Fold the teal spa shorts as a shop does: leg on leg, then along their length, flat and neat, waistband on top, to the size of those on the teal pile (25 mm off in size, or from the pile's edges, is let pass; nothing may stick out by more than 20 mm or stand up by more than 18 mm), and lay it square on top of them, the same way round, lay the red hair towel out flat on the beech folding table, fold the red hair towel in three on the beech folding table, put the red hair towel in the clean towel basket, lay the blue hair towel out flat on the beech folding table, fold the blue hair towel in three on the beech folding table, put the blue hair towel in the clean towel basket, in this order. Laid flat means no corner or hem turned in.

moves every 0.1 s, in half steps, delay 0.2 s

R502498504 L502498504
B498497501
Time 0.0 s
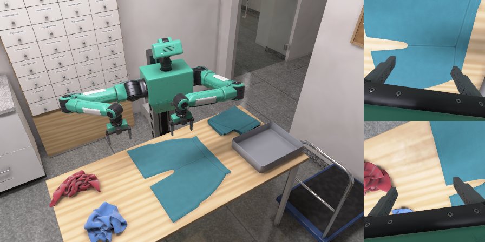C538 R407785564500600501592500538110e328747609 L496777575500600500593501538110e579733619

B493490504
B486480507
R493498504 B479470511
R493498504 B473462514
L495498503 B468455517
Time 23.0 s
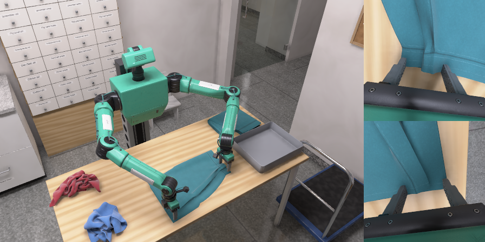C538 R483839477503600495552494415070e402754520 L563836559502600496448505585070e579762652

R514496475487500493500 L515498474490500494500
R519492472489500492500 L517496468490500494500
R518492470489500492500 L517496468492500493500
R517492468487500493500 L518494470492500493500
R515494469487500493500 L517494473493500495500
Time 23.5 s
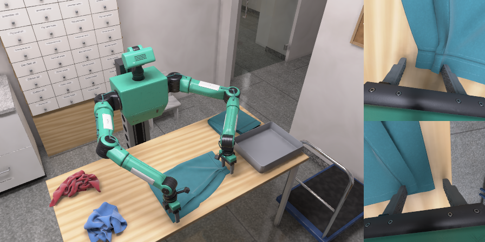C538 R487838471509598485551482416070e403753520 L567836552507599488448514584070e579762650

R517492473489500492500 L514494475493500495500
R516492475489500492500 L513496477493500495500
R512494480490500494500 L510496481494500497500
R508496485494500497500 L507496487
R502496492 L503496494497500499500
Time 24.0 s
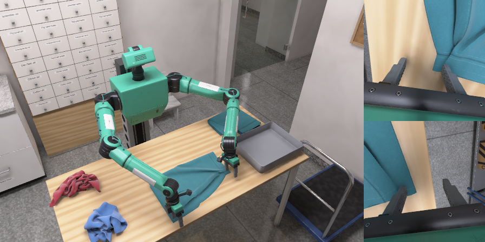C538 R492837463515596475550471419070e406754521 L572835545512598481449522583070e578763647

R499496498499500498500
hold
hold
hold
hold
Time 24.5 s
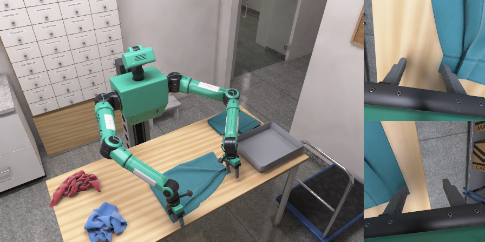C538 R493837461517595472549467419070e407755521 L573835543512597479449524582070e577763646

R498482513504498503492 L492482506503498501492
R495466525507496505500 L484466509506496503500
R492458540512492510492 L472456511509492509500
R491464550514490513500 L460462510513490511500
R494476560517486514492 L446474506515486510500
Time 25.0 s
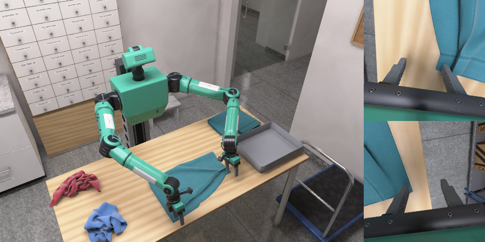C538 R493832464515596476552472419054e406752521 L571831544511598482447521582070e577761646

R496490564519486515500 L432488500514484509500e483492459
R495498566518486513492 L422496499514484509492e480494454
R495498566518486513500 L421498497512486510500
R492504561516486512492e512502505 L432506496510488506492
R493510554512490510500 L444516498507492505500
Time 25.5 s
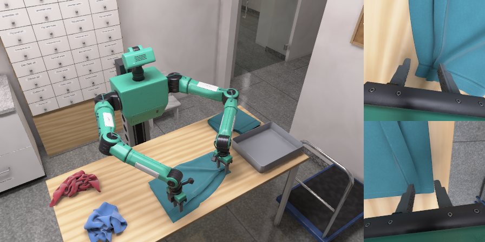C538 R492829480505600492564491424038e406749521 L555827545503600495435506576054e575758639

R490526541507494505500 L462528500504496503492
R492534527 L478530501
R495522512 L488520499500500500492
R497506504
L499498503
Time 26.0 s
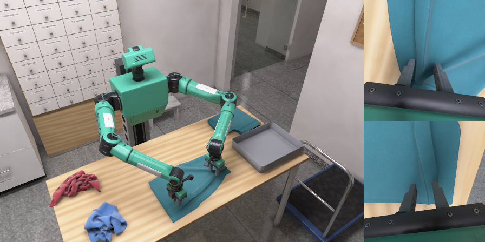C538 R490834491500600500569500428030e406750521 L544833544500600500431500572030e571761633

hold
hold
L498498501
R498500501 L498502501
R498506501 L498506501
R498512501 L498512501
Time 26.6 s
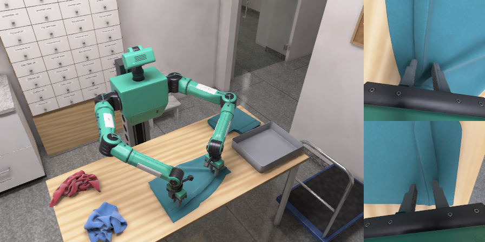C538 R490835491500600500569500428030e406750521 L544833544500600500431500572030e571762633

R500516500 L498518501
R499516498 L498520501
R499516498 L500520500
R500514500 L498518501
R500514500 L499516503
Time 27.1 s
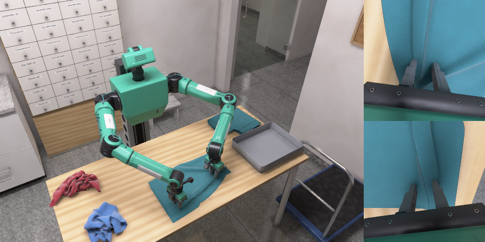C538 R490839490500600500569500428030e407752521 L544838544500600500431500572030e571764632

R500508500 L499510503
hold
hold
R500502500500500500497 L500508500500500500497
R502502499500500500508 L502508499
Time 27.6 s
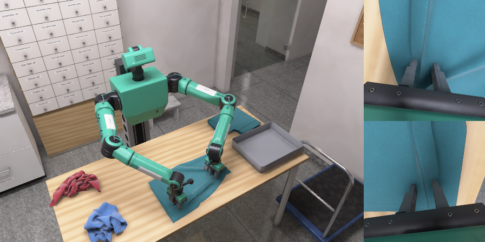C538 R490841490500600500569500428030e408754521 L544840544500600500431501572030e570765632

R501500497500500500497 L502506499
R503500496 L502506499500500500497
R503502496499500498497 L504506498
L504506498500500500497
R501500497500500500497 L504506498
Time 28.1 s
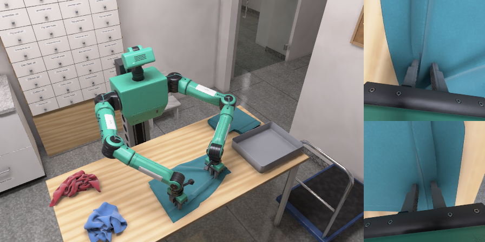C538 R491841489500600500569500428021e409755522 L544840543500600500431500572025e570765632

L504504498500500500497
R501502497500500500497 L504504498
R501502497 L504504498499500498497
R502502499500500500497 L502504499
L500504500500500500497
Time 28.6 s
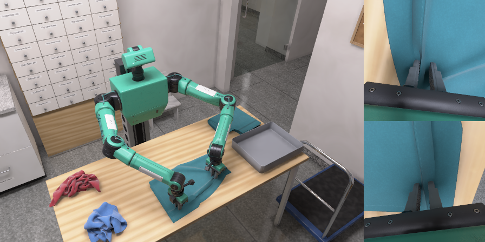C538 R492841489500600500569500428015e410755522 L545840543499600500431500572019e570765631

R498502501498500501497
L498504501500500500497
R498500501499500498497
L499504503501500497497
R498502501500500500497
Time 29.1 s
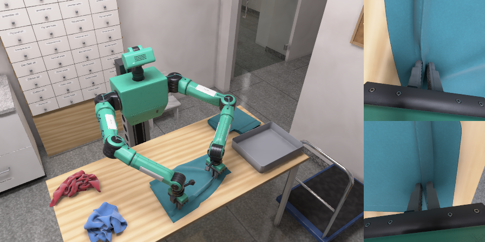C538 R492841489500600500569500428004e410755522 L545840542499600500431500572012e570765631

L499504503500500500497
hold
L499504503500500500497
L500504500
R500500500
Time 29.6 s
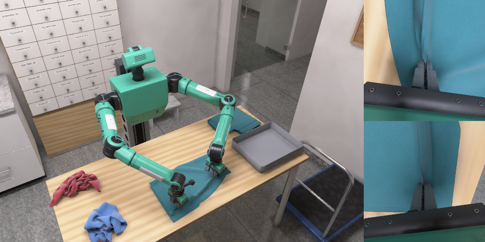C538 R492841488500600500569500428002e410755522 L545840542500600499431500572002e570765631

R499502498 L500504500
R499502498 L502504499
hold
hold
R500492500 L500496500
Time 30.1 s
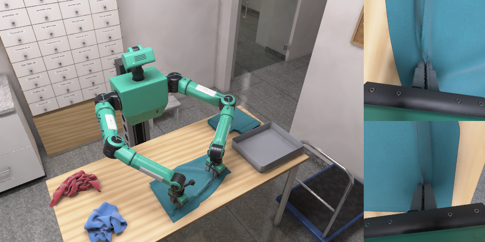C538 R492841488500600500569500428002e410756522 L546840542500600500431500572002e570765631

R499484498 L500486500
R499474498 L500476500
R500466500 L499468498
R499466498 L501468497
R501472497 L502472495
